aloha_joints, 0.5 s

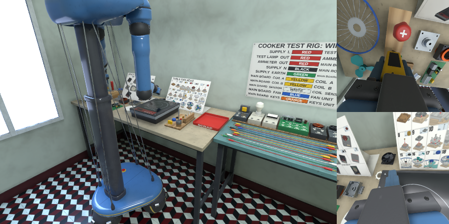R joints -36 -9 99 -24 -35 37, 502 29 160, 80 30 -51, 27 -95 -13, 0. L joints 56 44 43 0 -88 -57, 408 710 164, -1 0 -100, -1 -100 0, 46. Torso joints 789. Base. Camera -690 -987 612, 74 56 -38, 60 -80 -2
[0.982, 0.772, 0.756, -0.008, -1.538, -0.990, 0.49, -0.630, -0.152, 1.734, -0.416, -0.608, 0.642, 0.00, 0.789, 0.000, 0.000, 0.000]

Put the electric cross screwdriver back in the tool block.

[0.982, 0.775, 0.750, -0.008, -1.535, -0.990, 0.73, -0.631, -0.151, 1.733, -0.417, -0.608, 0.642, 0.00, 0.789, 0.000, 0.000, 0.000]
